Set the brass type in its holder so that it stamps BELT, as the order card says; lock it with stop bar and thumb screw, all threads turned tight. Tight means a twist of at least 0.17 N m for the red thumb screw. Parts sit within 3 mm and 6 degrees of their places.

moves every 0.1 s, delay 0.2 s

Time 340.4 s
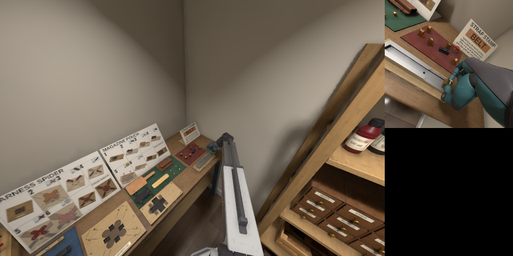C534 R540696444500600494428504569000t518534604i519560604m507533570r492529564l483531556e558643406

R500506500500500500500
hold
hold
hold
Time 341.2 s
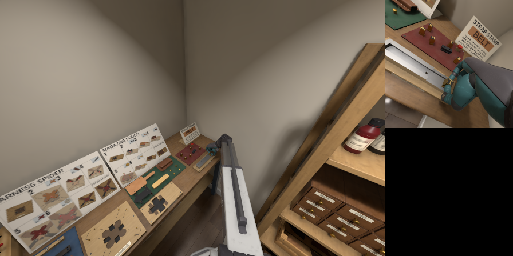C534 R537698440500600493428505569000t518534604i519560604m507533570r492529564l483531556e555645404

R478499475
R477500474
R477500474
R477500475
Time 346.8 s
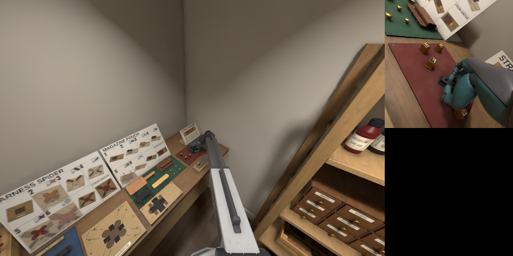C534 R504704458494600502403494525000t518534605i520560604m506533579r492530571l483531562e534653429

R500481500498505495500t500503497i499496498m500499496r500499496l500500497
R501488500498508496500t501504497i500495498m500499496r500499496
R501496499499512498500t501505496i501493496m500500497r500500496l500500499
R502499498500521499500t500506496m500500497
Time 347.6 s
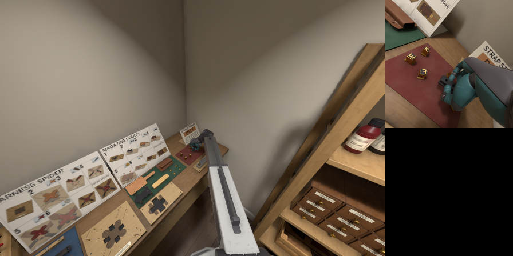C534 R505697457500600499426501567000t518534605i519560604m507532571r492528565l483531557e528645417

R502510498501521500500
R500513499501511500500
R500514500500504499500
R501513500
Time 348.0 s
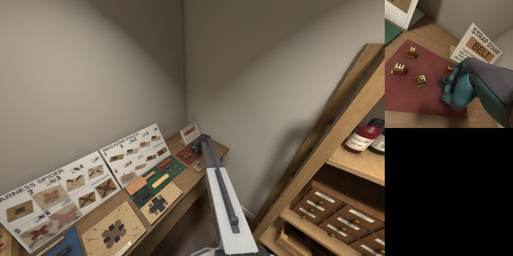C534 R506702456500600500451500587000t518534605i519560604m507533570r492528564l483531557e524648409

R501510500500500500500t501505497i501494497
R500505500t500502499i500498499r500500499
R500501501t500499500i500501500r500499500
Rr499500500
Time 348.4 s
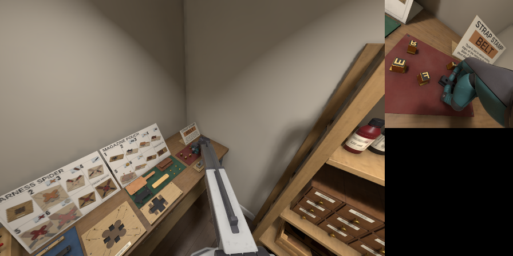C534 R506705456500600500451500587000t518534604i519560604m507533570r492528564l483531557e524651409

Rt500498500r500500499
Ri500501500r500500499
R500500500t500496501i499503500
Rt499493500i499507501m500500505r500500503l500500503
Rt499493500m500501510r499501506l500500505
Rt500497499m500502509r499501506l500501510
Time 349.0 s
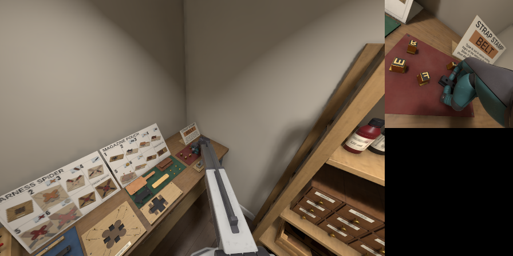C534 R506705456500600500451500587004t517529605i518565605m507533571r492528565l483531557e524651409

R500498501i500501500m499503509r499502509l500501506
R500491501t501502500m499503508
R500483500t500501500m500501503r500502505l500501502
R500479501500498500500m500501503l500501505
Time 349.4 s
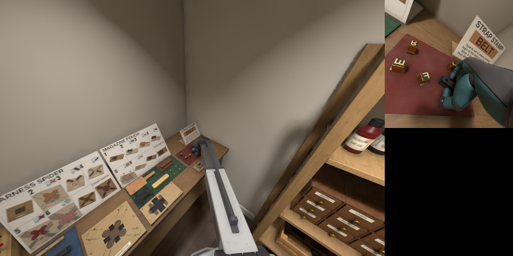C534 R506703456500600500451500587011t518526604i518569605m506535582r491530575l482531565e524650409

R499480503500496500500m500501502l500501505
R497487505500493500500
R494496508500490500500m500500502
R490501513500482500500m500500501
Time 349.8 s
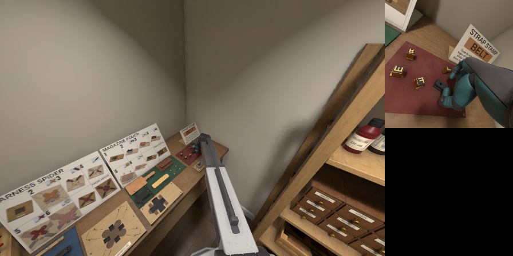C534 R506696457500600500446500584010t517527604i518569605m506536586r492531578l482532570e524643411

R487500518500475500500l500500501
R486498520500471501500
R485497519499471501500
R488496516500476500500
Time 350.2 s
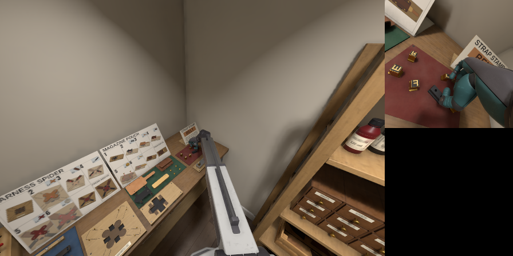C534 R501696463501600500425500566010t517527604i518569605m506536586r492531578l482532570e525643424

R491495512500483500500
R495497506500491501500
R498499502
hold
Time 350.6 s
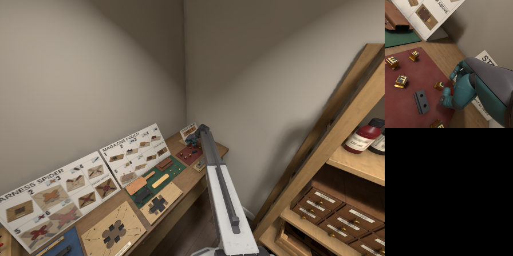C534 R497694469501600500408500540010t517527604i518569605m506536586r492531578l482532570e524642436

hold
hold
R500509497499500500500
R500518494499499499500t500502500i500498500
R500522496t500505500i500495500
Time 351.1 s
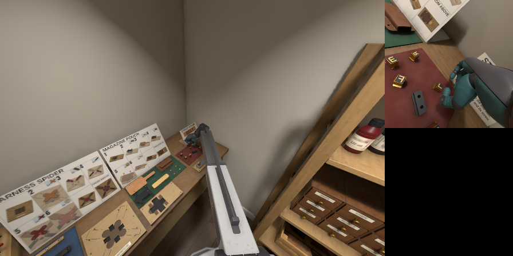C534 R497694468500600500408500539010t517527604i518569605m506536586r492531578l482532570e524644436

R501521498500500500500
R501514500i500495499
Rt500502500i501495499
Ri501495499
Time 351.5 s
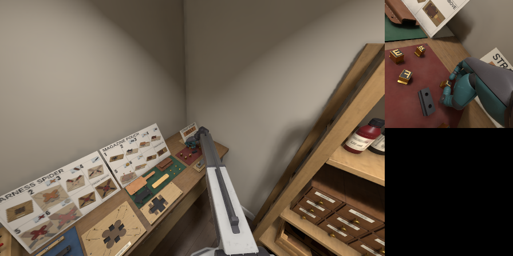C534 R497703467500600499408501538004t517531604i518564605m506536586r492531578l482532570e524650435

Rt500502500i501495499
Rt500500499i500499499
Rt501503498i501497498m500499498r500499497l501500499
Rt501506496i501494496m500498496r500499496l501499496
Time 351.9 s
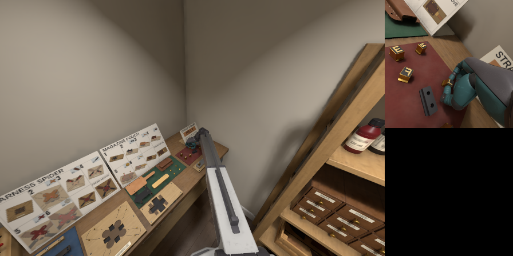C534 R497703467500600500408500539001t517532605i519560605m506536586r492531578l482532570e524651435

Rt501507496i501493496m500498496l502499496
Rt500508497i501491496m500498496r500499496l502499496
Rm500498496r500499496l502500496
Rm500499496r500499496l501499496
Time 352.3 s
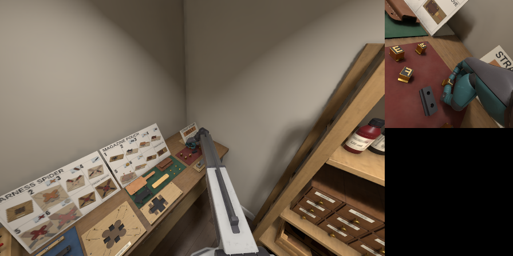C534 R497703467500600500408500538000t518534604i519560604m506534583r492530575l483531566e524651435

Rm500499496r500499496l501499496
R500496500t501507495m500499496r500499496l500499496
R500488500m500499496r500499496
R502483497i502491495m500499496r500499496
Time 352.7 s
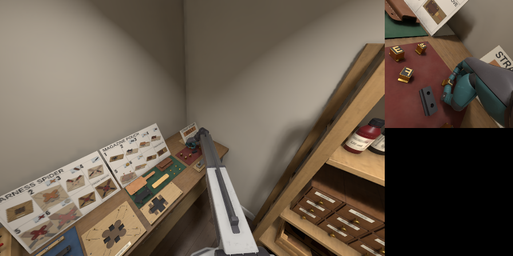C534 R497703467500600500408500539000t518534605i519560604m507533578r492529571l484530561e524650435

R505481492m500499496r500499496l500501499
R511485483
R516492473m500500497r500500497l500501499
R521501464
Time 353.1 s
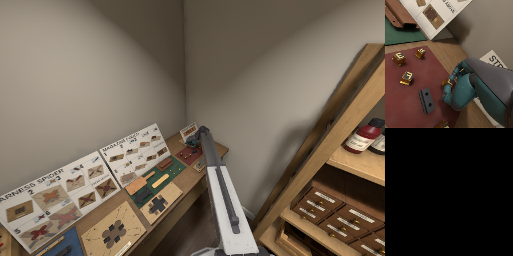C534 R499696463500600500408500539000t518534604i519560605m507531573r492528566l483530558e526644431

R526508458
R522512464m500501498r500501498
R511514481
R503514496
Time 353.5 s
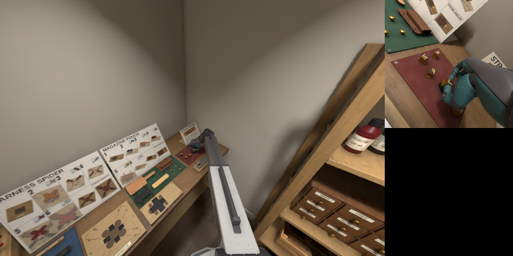C534 R507698449500600500408500539000t518534604i519560605m507532571r492528565l483531557e534646415

R500512501
R500508501500500500500t500504498i501495498
Rt501500500i500499500r500499500
Rt500499500i500501500r500499500
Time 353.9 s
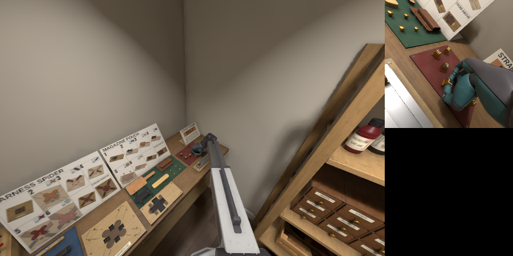C534 R509703446500600500408500539000t518534604i519560605m507532570r492529565l483531557e535650414

Rr499500500
Rt500498500i500500499r500501500
Ri500501500
Rt499495500i499505500m500500501
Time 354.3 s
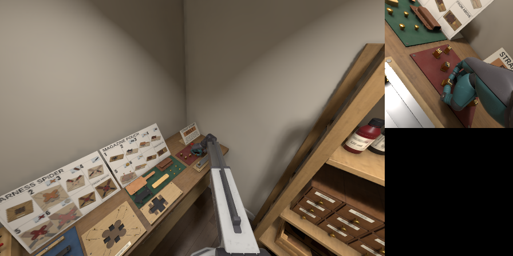C534 R509703446500600500408500539000t518532605i519562605m507532570r492528565l483531557e535650414

Rt499493500i498508500m500501508r499501504l500500502
Rt500495500i499506500m500502509r499501506l500500509
Rt500499499m500502509l500500506
R500496500m500503508l499501509
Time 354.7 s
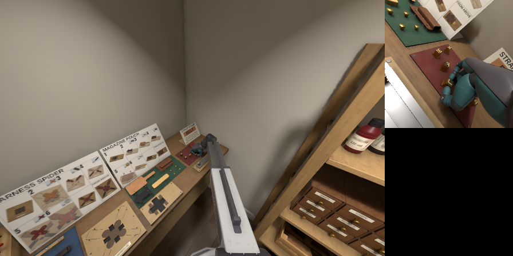C534 R509703446500600500408500539008t518527605i518568605m507533574r492529567l483531558e535650414

R500489501i500499500m500502507r500501503
R500484501500501500500m499502506r500501503l500501506
R500482500500503501500r500501503
R500486500500506501500r499501503
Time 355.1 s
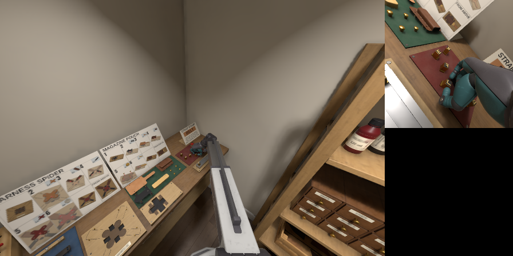C534 R509700446500600500408500539010t518527604i518569605m507536584r492531574l482531567e535647414

R501493500500509500500m500500501l500501502
R501499500500516500500
R501500499500525500500r500500501
R502500498500532500500
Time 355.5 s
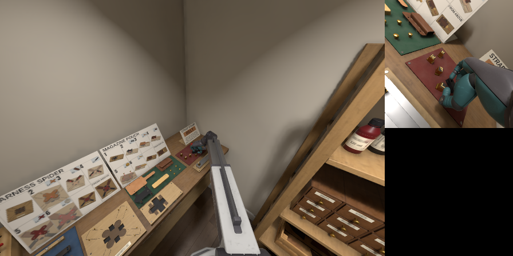C534 R509695446500600500413500549010t518527604i518568605m506536586r491532577l481532570e534643410

R502500498500536500500
R502500499500536500500
R502500499501536499500
R502500499501537499500
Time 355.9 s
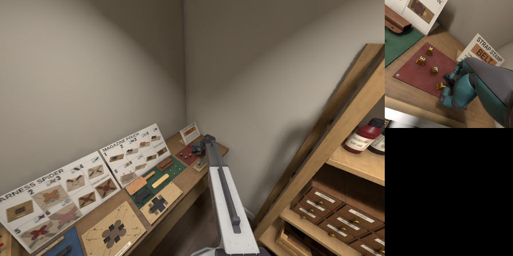C534 R510696445499600499445500584010t518527604i518568605m506536586r491532578l481532571e528643399

R501499499501537500500
R501498499500536500500
R502497500500535499500
R502496500500531499500
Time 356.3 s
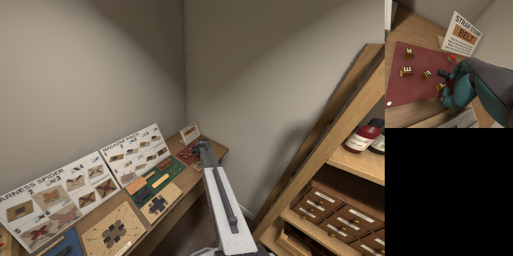C534 R511696445499600500496500600010t518527604i518568605m506536586r491532578l481532571e517643392

R501495500500524499500
R501496500500515499500
R501499501500506499500
R501500501
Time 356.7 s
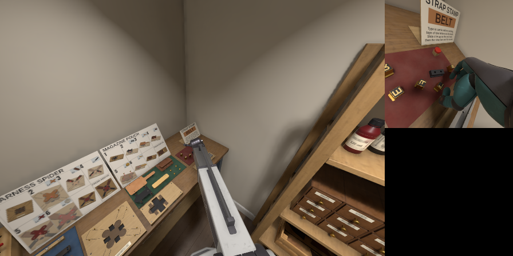C534 R511694444499600501536500593010t518527604i518568605m506536586r491532578l481532571e509641393

hold
hold
R498510501499501499500
R495520502t500502500i500498500
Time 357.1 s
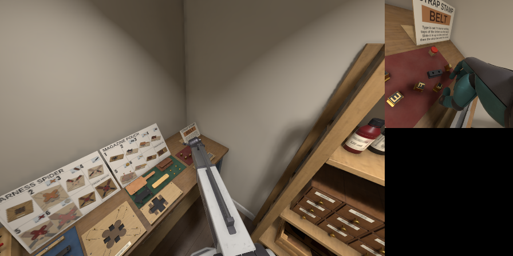C534 R511694445500600500539500592010t518527604i518568605m506536586r491532578l481532571e508641393

R496524502t500505500i500495499
R499522501
R500514500i501495499
Rt500502500i501495499
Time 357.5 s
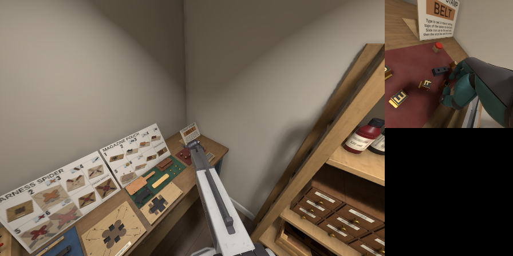C534 R510702445500600500539500592004t518531604i518565605m506536586r491532578l481532571e507649394

R500500500
Rt500502500i500496499
Rt500500499i500499499
Rt500503498i500496498m500499497r500499497l501500498
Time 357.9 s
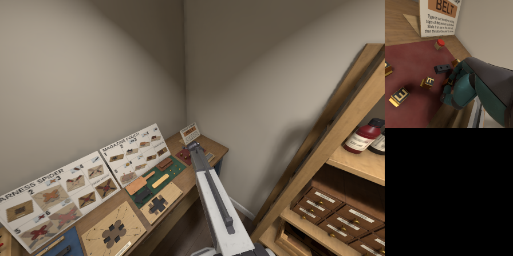C534 R510704445500600500539500592001t518532604i519561604m506536586r491532578l481532571e507650394

Rt500506496i501493496m500498496r500499496l502499496
Rm500498496r500499496
Rt501508497i502491496m500498496r500499496l502500496
Rm500498496r500499496l502500496
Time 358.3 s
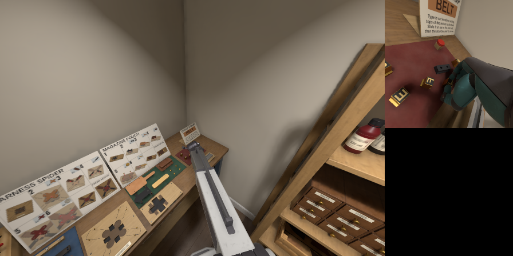C534 R510704445500600500539500592000t518534603i519560604m506535583r491531575l482531567e507650394

R500498501m500499496r500499496
R500490501t501507496m501499496r500499496l501499496
R501481500m501499496r500499496l500499496
R502476500500499500500m500499496r500499496
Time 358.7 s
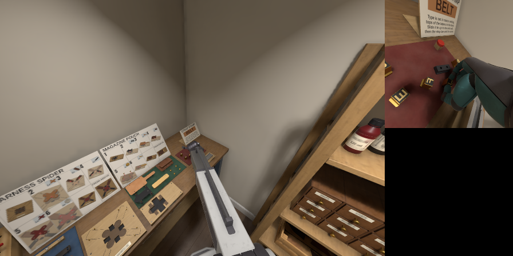C534 R510702445500600500539500592000t518534604i520560604m506533578r492530572l484531562e507648394

R504477500500496500500m500499496r500499496l500500497
R507485501500493500500m500499496r500500496
R511495501500489500500m500500497r500500496l501501498
R518500500500480500500
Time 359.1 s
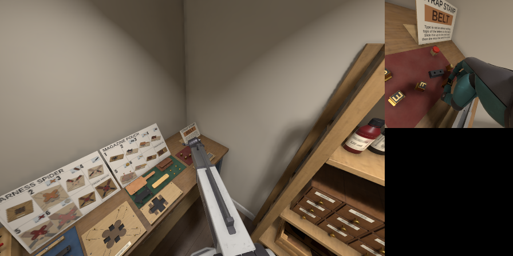C534 R512693445501600500534500594000t518534604i520560604m507532573r492529567l483530558e509641393

R525500499500472500500m500501498r500500496
R530500499500467501500
R531500499500465501500
R532500499500464500500
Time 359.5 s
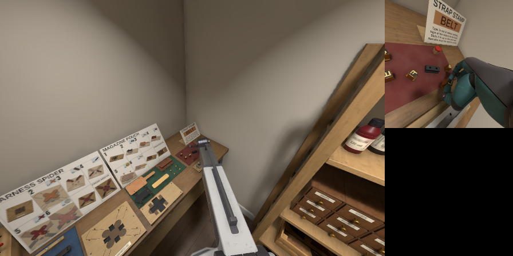C534 R522693444500600500491500600000t518534604i520560604m507532571r492529564l483531556e526641392

R532500500500464500500
R531502500500465501500
R528503500500468501500
R522503499499474501500
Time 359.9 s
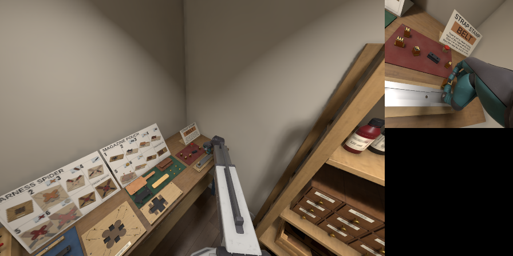C534 R535693444501600501443500582000t518534604i520560604m507532570r492529564l483531556e548641397

R516503500499481500500
R509502500499490500500
hold
hold
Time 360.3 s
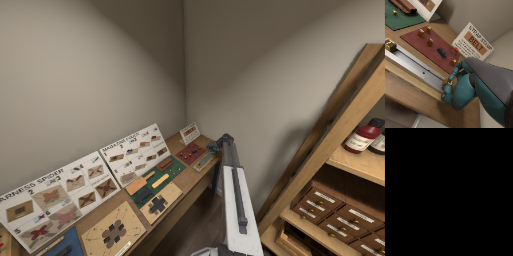C534 R541694443500600501425500567000t518534604i520560604m507532570r492529564l483531556e559642403

hold
R499502501497506501500
R499504502495510501500
R497507503496507500500
R496509504
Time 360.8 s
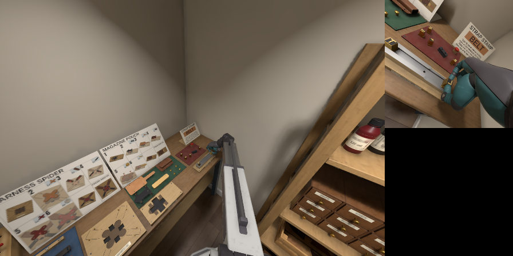C534 R541695443499600497429501570000t518534604i520560604m507532570r492529564l483531556e558643404

R497509502
R500506500
hold
hold
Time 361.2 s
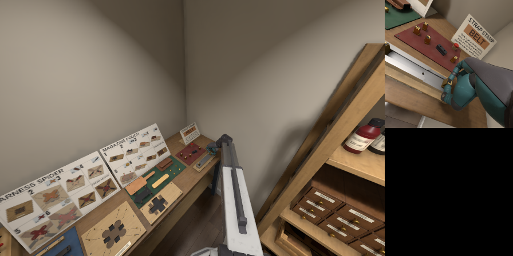C534 R540698444499600495432503573000t518534604i520560604m507532570r492529564l483531556e557645405

hold
R495500495
R490499488
R484499482499500501500
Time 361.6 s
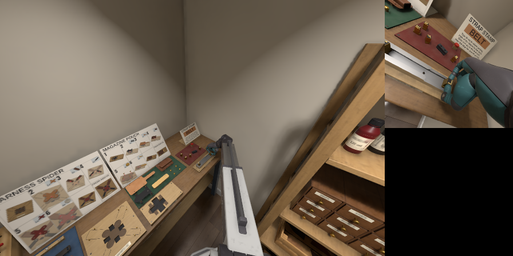C534 R539698443499600495432503573000t518534604i520560604m507532570r492529564l483531556e556645404

R482499479498500502500
R480500478498500502500
R480500478
R479500478
